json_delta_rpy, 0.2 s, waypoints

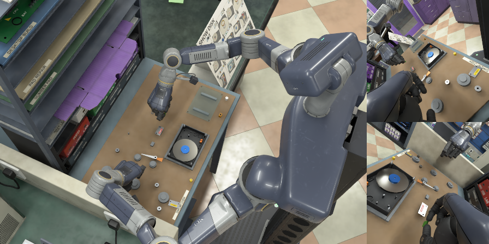R 510 -66 940, -4 3 -100, 1 100 3, 2, tips 18 34 106, 19 57 108, 7 45 64, -10 41 58, -22 41 52. L 469 247 984, 0 0 -100, 18 98 0, 21, tips 17 -21 107, 17 -72 108, 6 -44 74, -10 -41 66, -22 -39 59. Base. Camera 129 654 2359, 18 -45 -88, -91 -42 3

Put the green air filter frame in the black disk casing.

{"right": {"position": {"x": -59.1, "y": 16.7, "z": -0.2}, "rotation": {"roll": 1.9, "pitch": 5.2, "yaw": -0.2}, "grip": 0.00, "thumb": {"thumb_x": 0.0, "thumb_y": 3.0, "thumb_z": -2.0}, "index": {"index_x": 0.7, "index_y": -3.8, "index_z": -2.1}, "middle": {"middle_x": 0.0, "middle_y": 0.0, "middle_z": -0.1}, "ring": {"ring_x": -0.2, "ring_y": 0.2, "ring_z": -0.3}, "little": {"little_x": 0.4, "little_y": 0.0, "little_z": -0.1}}, "left": {"position": {"x": 0.1, "y": 0.1, "z": 0.1}, "thumb": {"thumb_x": 0.0, "thumb_y": -0.5, "thumb_z": 0.0}, "index": {"index_x": -0.4, "index_y": 0.0, "index_z": 0.0}, "middle": {"middle_x": 0.0, "middle_y": 0.0, "middle_z": -0.2}, "ring": {"ring_x": 0.0, "ring_y": -0.1, "ring_z": 0.1}, "little": {"little_x": 0.2, "little_y": 0.0, "little_z": 0.0}}, "base": {"forward": 0.0, "left": 0.2, "turn_left": 0.0}}
